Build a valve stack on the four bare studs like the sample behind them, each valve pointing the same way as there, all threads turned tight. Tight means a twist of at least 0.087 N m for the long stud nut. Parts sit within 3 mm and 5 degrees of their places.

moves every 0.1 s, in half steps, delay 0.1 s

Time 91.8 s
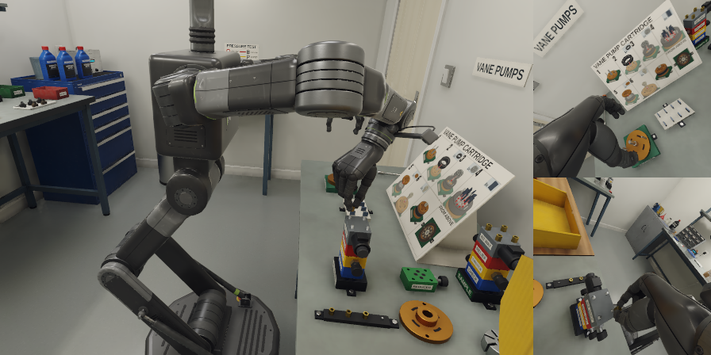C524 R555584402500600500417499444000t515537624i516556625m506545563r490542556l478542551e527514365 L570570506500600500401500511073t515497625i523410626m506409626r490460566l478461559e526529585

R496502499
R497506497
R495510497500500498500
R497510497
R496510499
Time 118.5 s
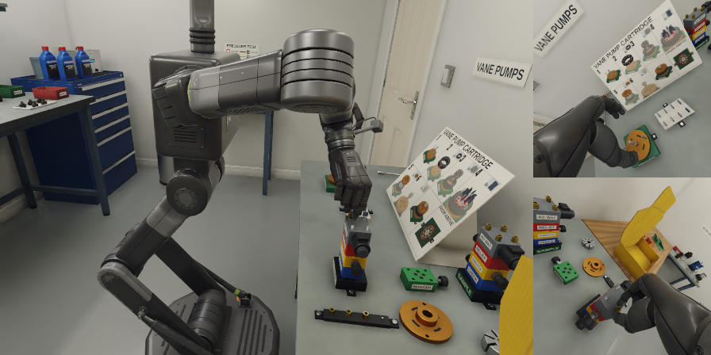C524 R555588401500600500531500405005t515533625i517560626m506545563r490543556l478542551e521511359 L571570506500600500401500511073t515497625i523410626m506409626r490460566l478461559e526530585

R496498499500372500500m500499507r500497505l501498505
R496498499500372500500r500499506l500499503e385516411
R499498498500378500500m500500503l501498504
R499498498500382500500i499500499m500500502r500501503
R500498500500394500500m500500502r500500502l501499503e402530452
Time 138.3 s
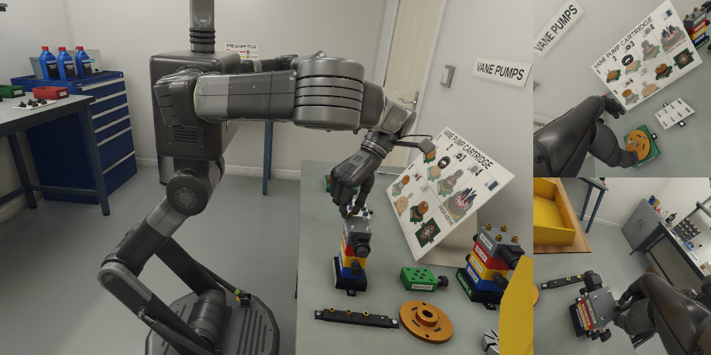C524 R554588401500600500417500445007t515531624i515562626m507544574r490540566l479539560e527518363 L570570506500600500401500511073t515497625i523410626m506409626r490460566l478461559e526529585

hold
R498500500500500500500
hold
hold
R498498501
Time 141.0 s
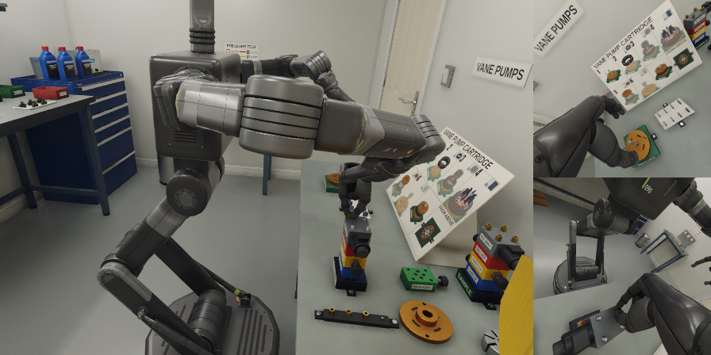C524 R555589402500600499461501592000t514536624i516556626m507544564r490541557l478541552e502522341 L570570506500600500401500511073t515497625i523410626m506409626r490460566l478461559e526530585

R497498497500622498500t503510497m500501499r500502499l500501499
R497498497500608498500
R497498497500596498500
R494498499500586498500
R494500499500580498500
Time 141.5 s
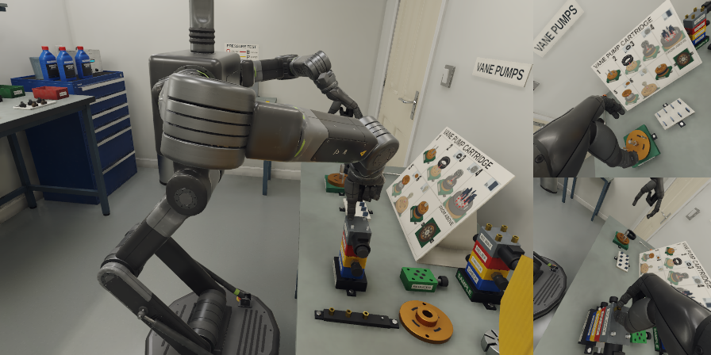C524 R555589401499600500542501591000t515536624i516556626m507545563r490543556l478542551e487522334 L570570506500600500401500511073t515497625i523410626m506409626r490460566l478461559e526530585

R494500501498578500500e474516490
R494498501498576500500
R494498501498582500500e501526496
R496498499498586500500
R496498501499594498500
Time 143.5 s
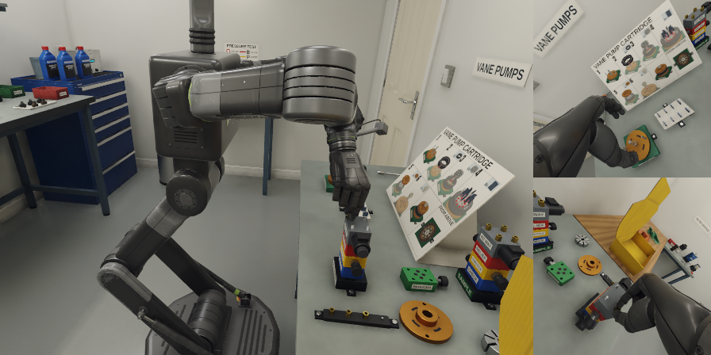C524 R554589401500600500516500401000t515536624i516556626m507545562r490543556l478542551e522515359 L570570505500600500401500511073t515497625i523410626m506409626r490460566l478461559e526530585

R498498501500500500500t501505499i501492498
R498498500t500501500i500499500
Rt500499500i500501500
R498496500t500498500i500501500
R498490500i500502499
R497478497500498500500t500497500i499502500
R498460481500484500500t500495500i499508499m500500502r500499502l500499501
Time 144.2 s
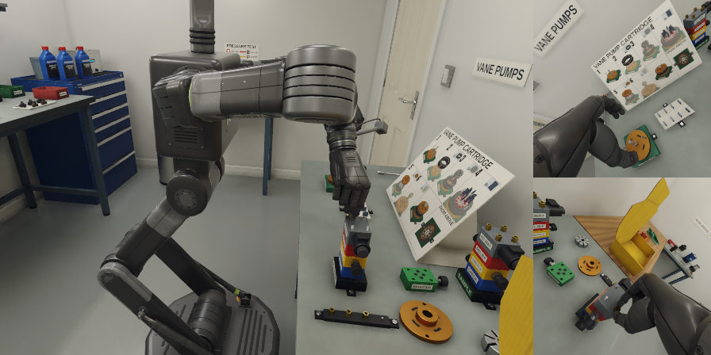C524 R555588401500600500516500401003t515534624i516559626m507545562r490543556l478542551e522515359 L570570506500600500401500511073t515497625i523410626m506409626r490460566l478461559e526530585

R499444461500466500500t500496500i499506499m500499507r500498506l501498505
R500442430500440500500t500498500i500503499m500499505r500499505l500498504
R501454408500418500500m499499507r500499503l501498504e358502396
R507486395500404500500m499500505r500498504l501499504e329536389
R509518393500398500500m500500505l501500504e320566408
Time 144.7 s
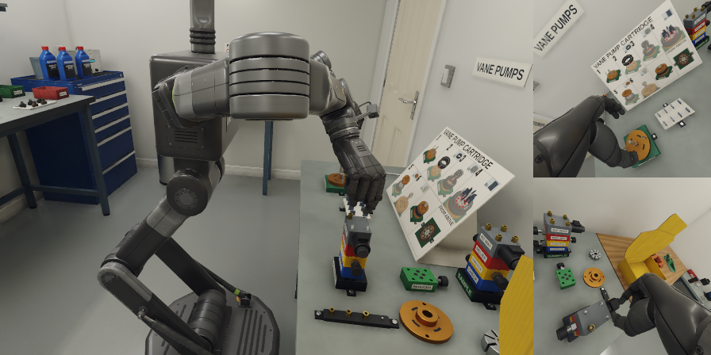C524 R556577385500600501562501422009t515530624i515564625m506543571r490540562l479539556e496514340 L570570506500600500401500511073t515497625i523410626m506409626r490460566l478461559e526530585

R511546402498400500500r500499503
R510564414498402500500m500500502r500500502
R509582434498404500500l500500501
R508594450500406500500r500501501
R507598471500412498500
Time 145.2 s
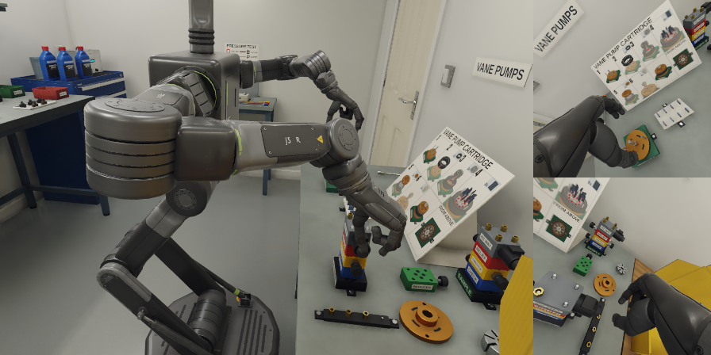C524 R558593366499600500600501491009t515530624i515564625m506544574r490540566l479539560e466530330 L570569505500600500401500511073t515497625i523410626m506409626r490460566l478461559e526530585

R506594485502422499500
R503590495500430498500
R504584501500440500500e538508505
R503572503500450500500e540514505
R501552504500470500500
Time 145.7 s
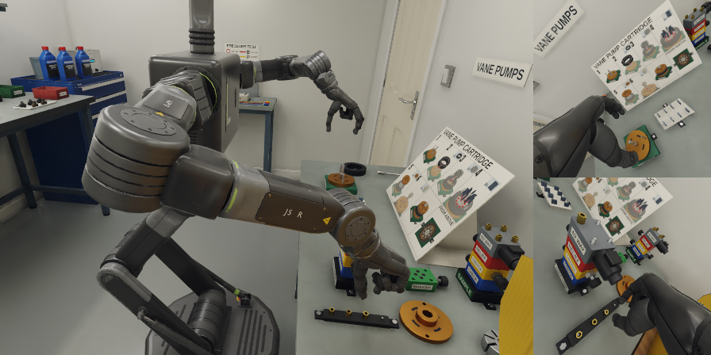C524 R559614364499600500590501545009t515530624i515564625m506544574r490540566l479539560e471533330 L570570505500600500401500511073t515497625i523410626m506409626r490460566l478461559e526531585

R500528502
hold
hold
R500498502
hold
hold
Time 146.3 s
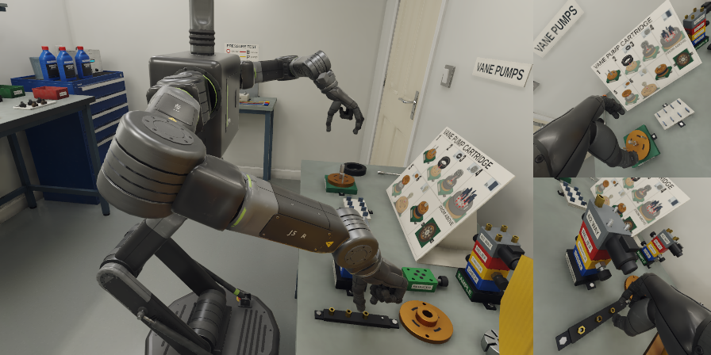C524 R559618364500600500587500549009t515530624i515564625m506544574r490540566l479539560e473534331 L570569505500600500401500511073t515497625i523410626m506409626r490460566l478461559e526530585

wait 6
R502498500
hold
R501498502
hold
hold
hold
R500508502500506500500
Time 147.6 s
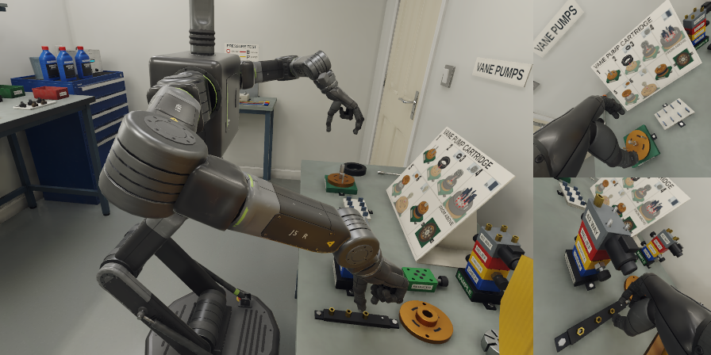C524 R559618364500600500587500549009t515530624i515564625m506544574r490540566l479539560e474534331 L570569505500600500401500511073t515497625i523410626m506409626r490460566l478461559e526531585

R500518502500510498500
R498528501500512500500
R498530501500510500500
R500526502
R500516502
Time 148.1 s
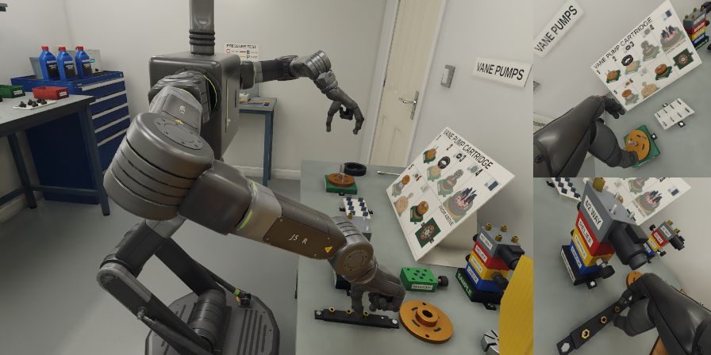C524 R559624364500600500591500542009t515530624i515564625m506544574r490540566l479539560e476535331 L570569505500600500401500511073t515497625i523410626m506409626r490460566l478461559e526531585

R500508502
hold
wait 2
R500496500500502500500t500505500i500496500
hold
Ri500495500
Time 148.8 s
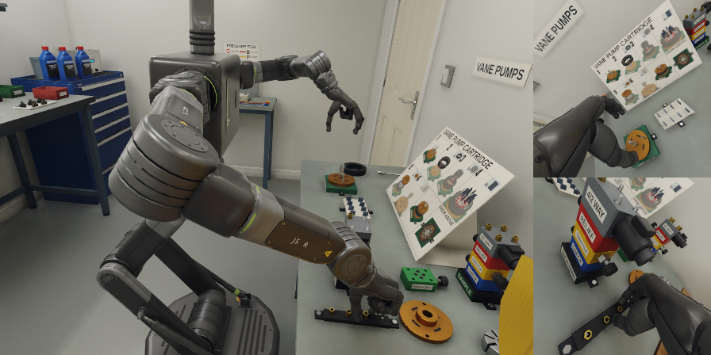C524 R559625364500600500591500542006t515532624i515562625m506544574r490540566l479539560e476535331 L570569505500600500401500511073t515497625i523410626m506409626r490460566l478461559e526531585

Rt500504500i500495500
Rt500504500i500495500
R500498502498502500500t500504500i501495500
Rt501503499i501496499
Rt501508497i501492497m500500498r500500498l500500498
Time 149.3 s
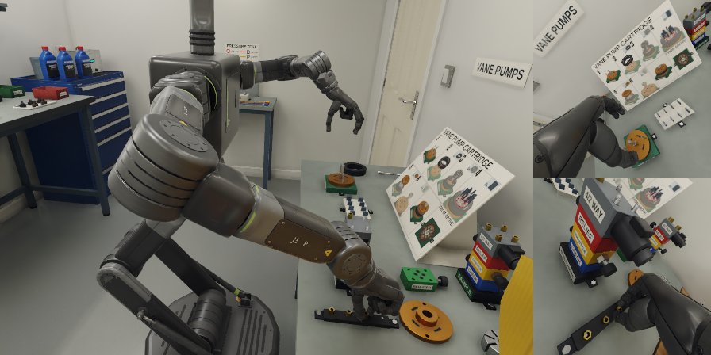C524 R559625364500600500591500541000t515536625i516557626m506544574r490540566l479539560e476535331 L570569505500600500401500511073t515497625i523410626m506409626r490460566l478461559e526531585

Rt502513495i502488495m500500497r500500497l501500497
Rm500500497r500500497
Rt501513496i502487496m500500497r500500497l501501497
R500492500i502487495m500500497r500500497
R500482500m500500497r500500497l500500498
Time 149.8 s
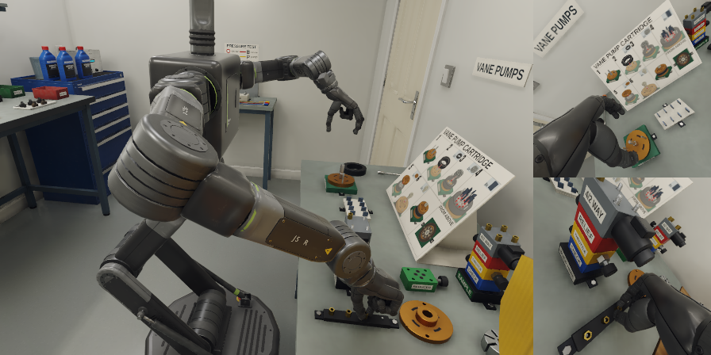C524 R559625364500600500591500541000t515537624i516557626m506544570r490540562l479540556e476535331 L570569505500600500401500511073t515497625i523410626m506409626r490460566l478461559e526531585

R508464502500492500500m500500497r500500497l500500498
R521444507500474500500
R536430513500452500500i502488496m500500497r500501497l500501498e519500505
R549426518500432500500e541514510
R555428519500420500500m500500497l500501498
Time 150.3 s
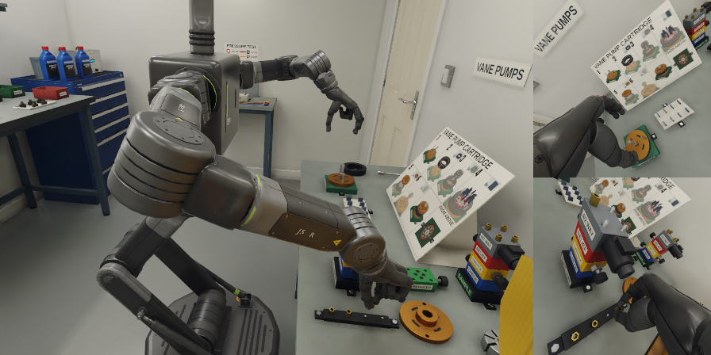C524 R564614365500600499581500558000t515537624i516556625m506544566r490541558l479541553e479535332 L570569505501600500401501511073t515497625i523410626m506409626r490460566l478461559e526530585

R558428524500408500500t502513496m500500497r499501499
R559424528500396500500
R550424532500388500500
R537428534500386500500i502487495m500501499r500502499e630490568
R521438532500386500500e620482576
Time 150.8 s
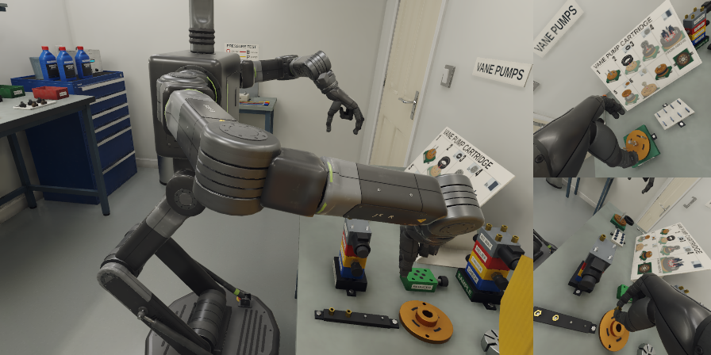C524 R577597371501600500513500599000t515537624i516557626m506544563r490542556l478541551e505536342 L570570505500600500401500511073t515497625i523410626m506409626r490460566l478461559e526530585

R509444533498386501500e606474581
R494452534498384501500e588472579
R483460535496384501500e570476568
R474468533496386501500e547476552
R463472534496384501500e530464538
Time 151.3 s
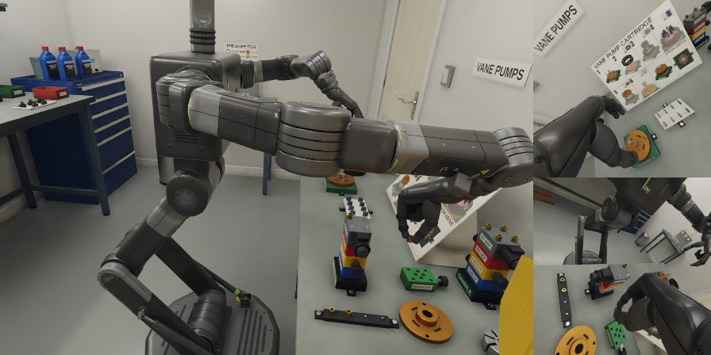C524 R578585380501600501427500569000t515537624i516556626m507545562r490543556l478541551e524530358 L570570505500600500401500511073t515497625i523410626m506409626r490460566l478461559e526530585

R452476536498384501500e515450524
R444484536498386501500e503440513 Le500500500
R440492535498394501500e495448505
R441498531500404500500e490460498
R454506522500432502500e494470501
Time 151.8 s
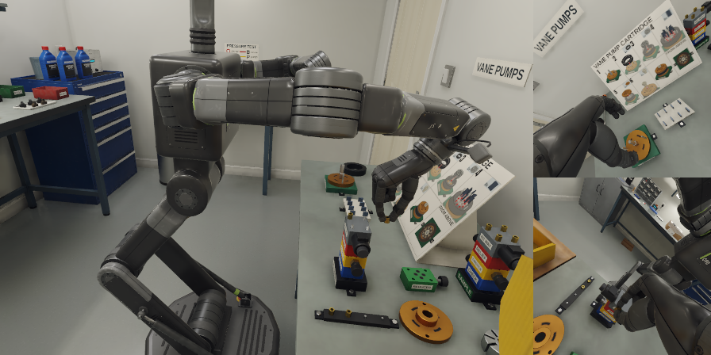C524 R566582388501600500401501483000t515537624i516556626m507545562r490543556l478541551e525518361 L570570506500600500401500511073t515497625i523410626m506409626r490460566l478461559e526530585

R473514510500464502500e499482504
R491512504500488500500e501490504
hold
hold
hold
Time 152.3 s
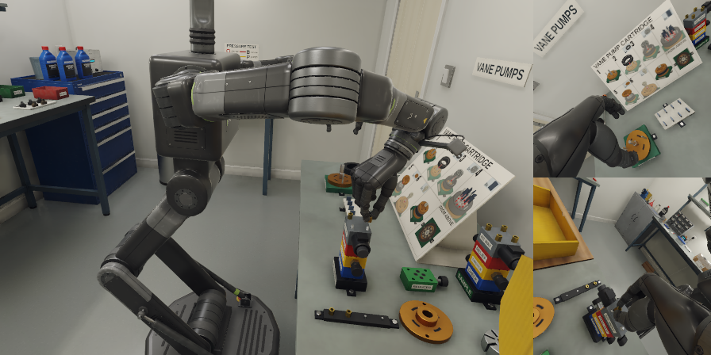C524 R562584391501600500408500460000t515537624i516556626m507545562r490543556l478541551e525516361 L571570506500600500401500511073t515497625i523410626m506409626r490460566l478461559e526530585

R498496501500500500500
R496498499
R496504499
R495508497
R497510497
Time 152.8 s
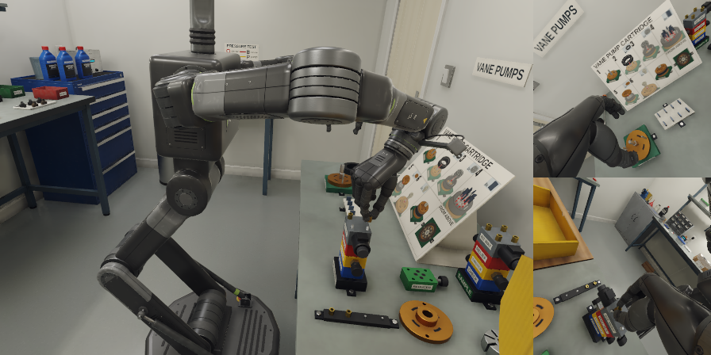C524 R562584391500600500408500460000t515537624i516556626m507545562r490543556l478541551e524516361 L570570506500600500401500511073t515497625i523410626m506409626r490460566l478461559e526530585

R497510497
R498510500
R498510500
R498508500
R498506500
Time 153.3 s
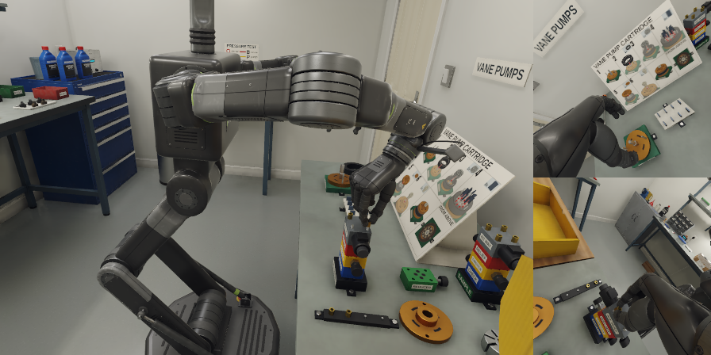C524 R561587390500600500408500460000t515536624i516556625m507545562r490543556l478541551e525518361 L570570506500600500401500511073t515497625i523410626m506409626r490460566l478461559e526530585

R498504500
R498504500
R498498500
hold
hold
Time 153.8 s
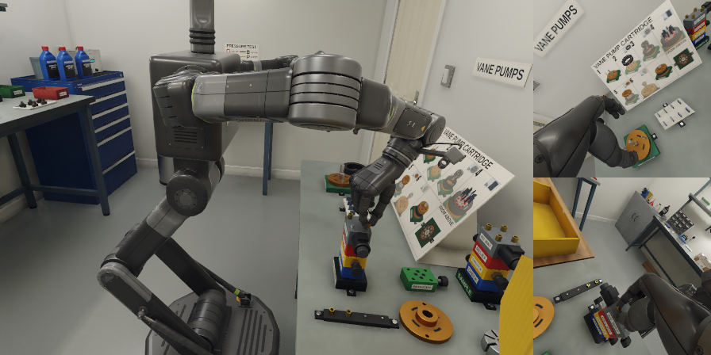C524 R561588390500600500408500460000t515536624i516556625m507545562r490543556l478541551e525518361 L570570506500600500401500511073t515497625i523410626m506409626r490460566l478461559e526530585

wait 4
R496500499500510500500t503513496i502489496
R496500499500522500500
R496500499500546500500
R498500500500570500500
R496500499502598500500e479512475
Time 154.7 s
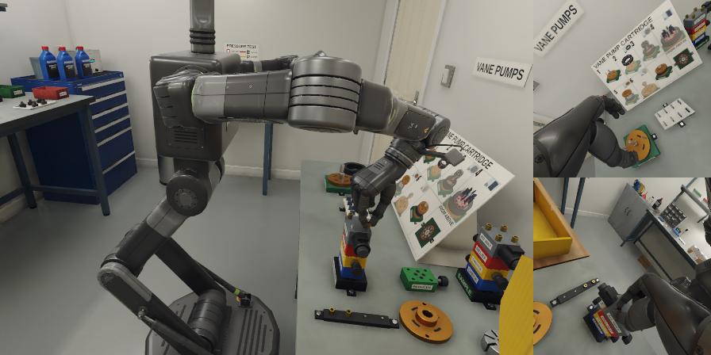C524 R561588391500600500402500479000t515536625i516556625m507545562r490543556l478541551e524520359 L570570506500600500401500511073t515497625i523410626m506409626r490460566l478461559e526530585

R496500499502616500500
R496500499500626498500t502512496i501490497e450504449
R496500499500630500500
R496500499500630498500
R496500499502630499500e411506434
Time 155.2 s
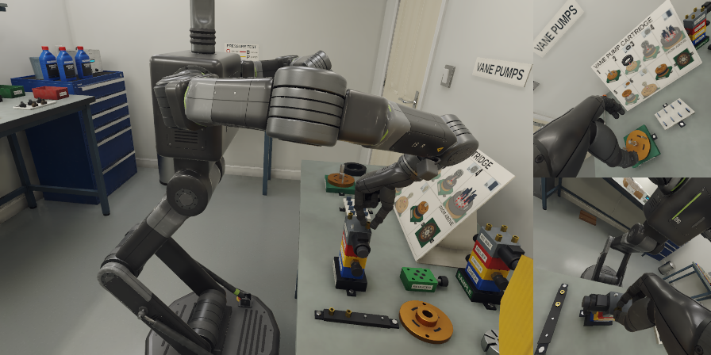C524 R561588391500600499427500569000t515536625i516556626m507545562r490543556l478541551e512522347 L570569506500600500401500511073t515497625i523410626m506409626r490460566l478461559e526530585

R498500500500630498500
R498500501502628500500e400498445
R498500501502624499500
R498500500500616498500
R496500501500604498500e424496474
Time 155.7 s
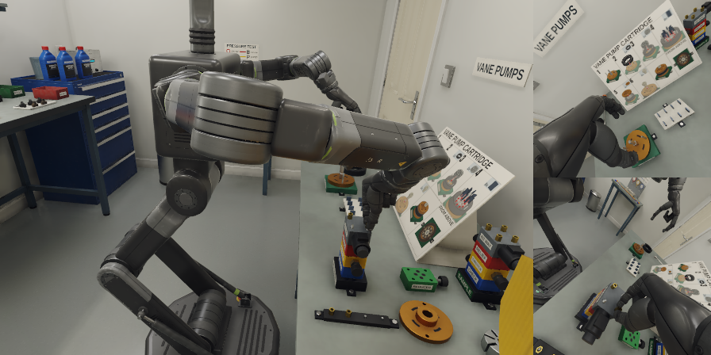C524 R562588391500600500522500597000t515536624i516556626m507545562r490543556l478541551e490522335 L570569505500600500401500511073t515497625i523410626m506409626r490460566l478461559e526530585

R498500501500588498500
R498500501500578498500
R498500501500576500500e469504491
R498500501500576500500e478520491
R498502501500576500500e491532494
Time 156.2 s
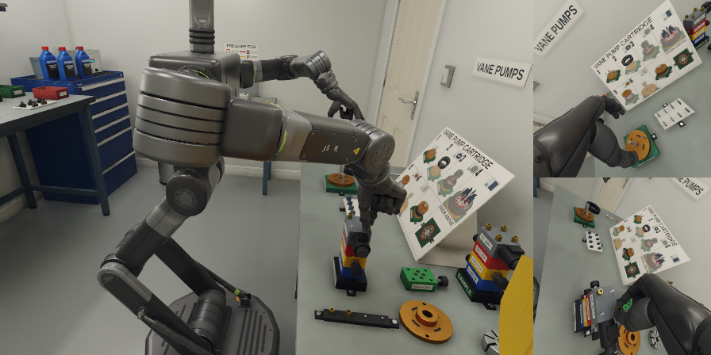C524 R562588391499600500580500559000t515537624i516557626m507545562r490543556l478541551e480522333 L570570505500600500401500511073t515497625i523410626m506409626r490460566l478461559e526530585

R498500501499578498500e503530497
R498500501498584500500
R498500500498592500500
R498500500498602500500
R498500500498614500500
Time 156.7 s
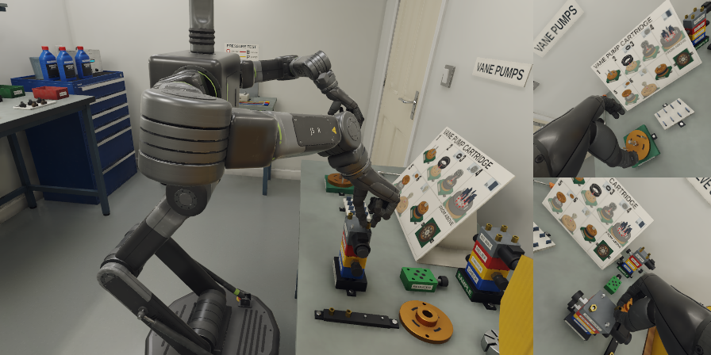C524 R562588390499600501600501503000t515537624i516557626m507545562r490543556l478541551e483525333 L570569505500600500401500511073t515497625i523410626m506409626r490460566l478461559e526530585

R500500502498624500500e619484553
R500500502498628500500
R498500500498630500500e616492573
R498500500498628501500e599482575
R498500500498624501500e585462576
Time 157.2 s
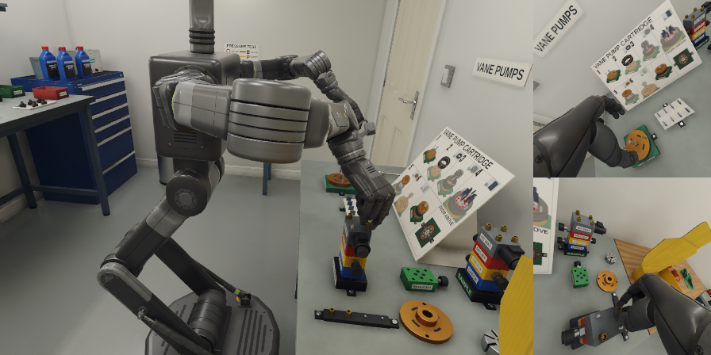C524 R562588390500600501547501412000t516537624i516556626m507545562r490543556l478541551e512522348 L570569506500600500401500511073t515497625i523410626m506409626r490460566l478461559e526530585

R498500500498608501500e565452571
R498498500498584500500
R498498500500546500500e519482525
R496498499500518500500
hold
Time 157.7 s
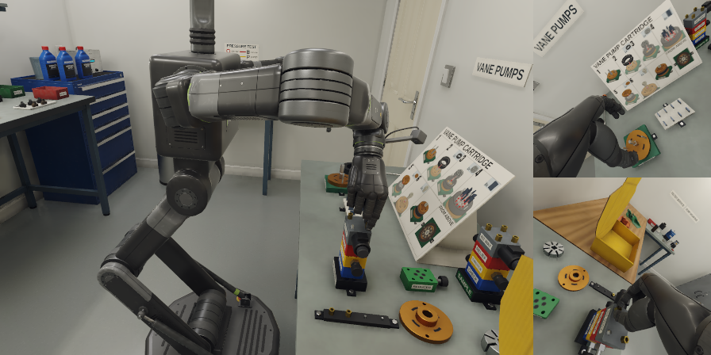C524 R562588390500600500481500402000t515537624i516556626m507545562r490543556l478541551e521516357 L570570506500600500401500511073t515497625i523410626m506409626r490460566l478461559e526530585

hold
Rt502510497i502490496
R498498501t501505499i501495499e501488504
R498498501500490500500t500499500i500501500e499478506
R498498501500478500500e494478501
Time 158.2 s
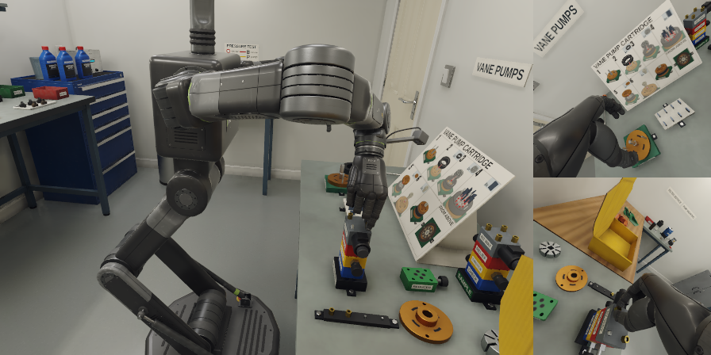C524 R561588390500600500480500402000t516536625i516557626m507545562r490543556l478541551e521513359 L570569506500600500401500511073t515497625i523410626m506409626r490460566l478461559e526530585

R496500499500454500500t500498500i500501500
R498498500500432500500t500498500i500502500
R499498498500404500500t500496500i499503500
R498498500500384500500t500496500i499506499m500499505r500498504l500500503
R496498499500374500500t499498500i499504499m500499504l500499503
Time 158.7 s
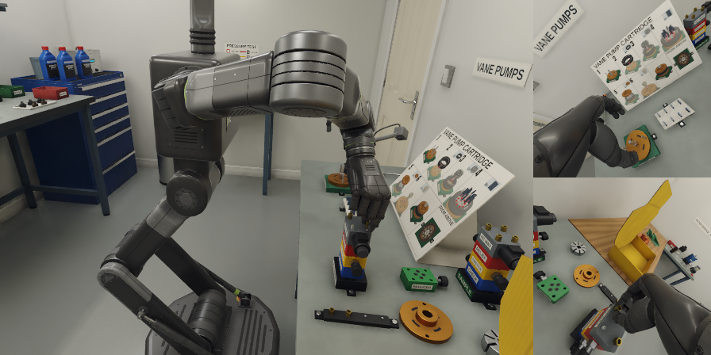C524 R562588390500600500533500406006t516532625i516561626m507545563r490543556l478541551e513512351 L571570506500600500401500511073t515497625i523410626m506409626r490460566l478461559e526530585

R496498499500372500500i500502500m500499508r500498507l501498506
R499498498500376500500m500500504r500500504
R499498498500380500500i500499500m500501504r500500504l500500503
R500498500500390500500m500500502l500500502
R500498500502402499500m500500502r500500502
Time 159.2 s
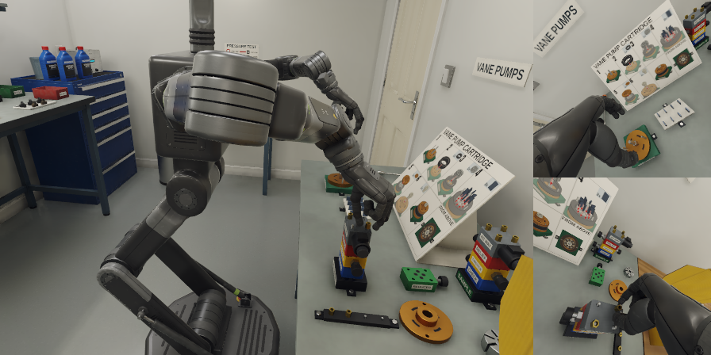C524 R561588390499600500595501470008t515531625i515564626m507544570r490541563l479539557e492518337 L570569505500600500401500511073t515497625i523410626m506409626r490460566l478461559e526530585

R500498500502410500500m500500502e443514480
R500498498502416500500r500499501l500500501
R502498499500422500500m499500502r500499501
R502498500500424498500e493524494
R502498500500422498500e507534497
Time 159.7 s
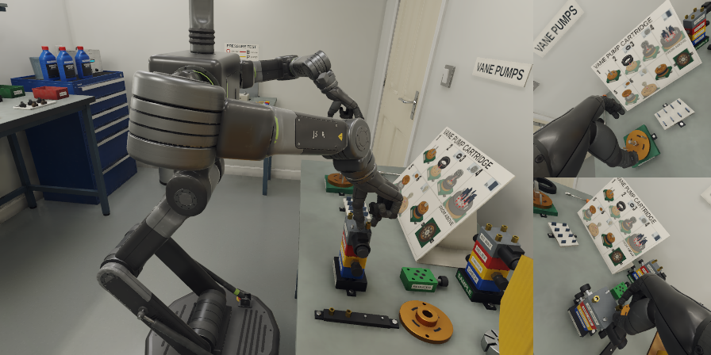C524 R561588390499600499588501548008t515531625i515563626m506544574r490540566l478539559e480522332 L570569505500600500401500511073t515497625i523410626m506409626r490460566l478461559e526530585

R500498500502418500500e518540500 Le500502500
R500498502500414500500e534538506 Le500502500
R499498504500406500500
R500500502500392500500
R500498502500380500500
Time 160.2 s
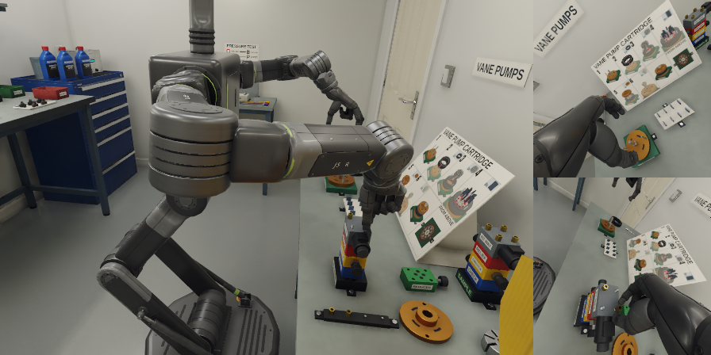C524 R561588390500600499536501593008t515531625i515563626m506544574r490540566l478539559e489530334 L570569505500600500401500511073t515497625i523410626m506409626r490460566l478461559e526530585

R499498504500372500500
R499498504500370500500
R500498502500370500500e601498561
R498498501500370502500e591490565
R498496501498370500500
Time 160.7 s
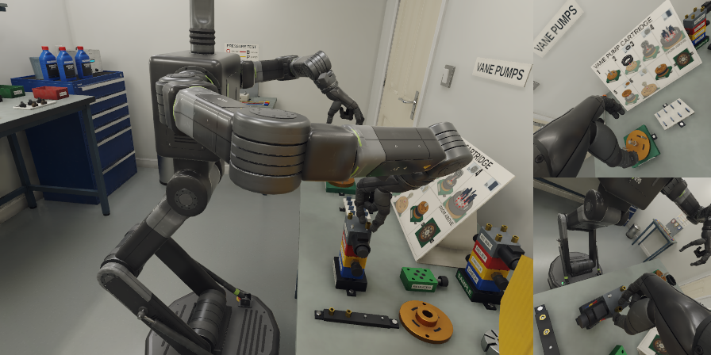C524 R562588391500600501437499578007t515531624i515563626m506544574r490540566l478539559e512531347 L571570505500600500401500511073t515497625i523410626m506409626r490460566l478461559e526531585

R498498501498370500500e571478564
R498498500496370499500e556458559
R499496498496376499500e543444551
R499498498496392499500e528452538
R499498498498422500500e514458526
